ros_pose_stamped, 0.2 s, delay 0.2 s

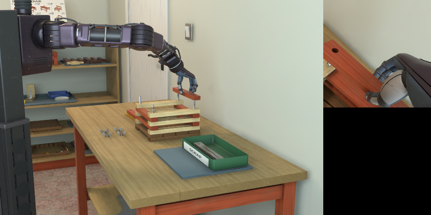R 565 -413 178, 1 1 -100, 86 -51 0, 26, tips 13 20 104, 18 58 105, 3 58 105, -10 58 102, -23 55 92. Base. Camera -1029 -1426 544, 79 57 -23, 58 -81 -1
pose: {position: {x: 0.5649, y: -0.4132, z: 0.1776}, orientation: {x: -0.868, y: -0.496, z: -0.004, w: 0.001}}
gripper: {position: 0.0258}
thumb: {thumb_x: 0.0131, thumb_y: 0.0198, thumb_z: 0.1043}
index: {index_x: 0.0180, index_y: 0.0582, index_z: 0.1051}
middle: {middle_x: 0.0034, middle_y: 0.0583, middle_z: 0.1052}
ring: {ring_x: -0.0101, ring_y: 0.0581, ring_z: 0.1024}
little: {little_x: -0.0228, little_y: 0.0547, little_z: 0.0920}
base: {forward: 0.0000, left: 0.0000, turn_left: 0.000}

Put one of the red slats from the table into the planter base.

pose: {position: {x: 0.5653, y: -0.4134, z: 0.1754}, orientation: {x: -0.875, y: -0.483, z: -0.004, w: 0.002}}
gripper: {position: 0.0098}
thumb: {thumb_x: 0.0151, thumb_y: 0.0449, thumb_z: 0.0962}
index: {index_x: 0.0171, index_y: 0.0441, index_z: 0.1011}
middle: {middle_x: 0.0034, middle_y: 0.0513, middle_z: 0.1032}
ring: {ring_x: -0.0101, ring_y: 0.0551, ring_z: 0.1014}
little: {little_x: -0.0228, little_y: 0.0555, little_z: 0.0920}
